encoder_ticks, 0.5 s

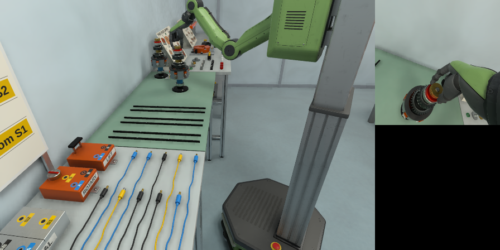R joints 51 -5 87 -101 -5, 665 -104 1052, 0 0 -100, 99 15 0, 7, tips -3 31 124, 32 62 126, 6 45 70, -10 42 62. Torso joints 706. Base. Camera -123 899 1303, 51 -69 -51, -82 -58 -4
2625,1988,3036,903,1986,7,-3,31,124,32,62,126,6,45,70,-10,42,62,706,0,0,2048

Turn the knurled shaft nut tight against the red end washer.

2625,1987,3036,902,1985,0,13,34,123,20,58,123,6,45,69,-10,42,61,706,0,0,2048
